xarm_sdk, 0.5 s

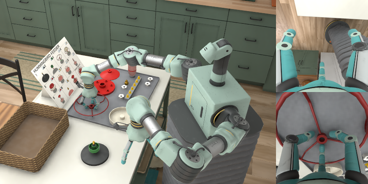R 532 -536 20, 0 0 -100, -99 -14 0, 46, tips 0 -31 147, 27 16 146, -27 16 146. L 430 142 324, 0 0 -100, 0 -100 0, 142, tips 0 82 147, 71 -41 147, -71 -41 147. Base. Camera 690 1013 1362, -22 -75 -63, -96 27 1
right.set_servo_cartesian([532.4, -535.6, 19.7, 179.8, 0.3, -81.7])
right.set_gripper_position(278)
right.move_thumb(0.0, -31.1, 146.6)
right.move_index(26.9, 15.7, 146.3)
right.move_middle(-27.2, 15.9, 146.3)
left.set_servo_cartesian([429.6, 142.2, 323.6, -179.9, 0.1, 0.0])
left.set_gripper_position(850)
left.move_thumb(0.0, 82.0, 146.6)
left.move_index(71.1, -41.0, 146.5)
left.move_middle(-71.1, -41.0, 146.5)
base.move(0.0, 0.0, 0.0)

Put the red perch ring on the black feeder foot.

right.set_servo_cartesian([532.0, -535.3, 19.1, 179.9, 0.2, -81.8])
right.set_gripper_position(220)
right.move_thumb(0.0, -26.1, 146.6)
right.move_index(22.9, 13.7, 146.3)
right.move_middle(-23.2, 13.9, 146.3)
left.set_servo_cartesian([429.3, 142.3, 323.8, -179.9, 0.0, 0.0])
base.move(-0.1, -0.1, 0.0)
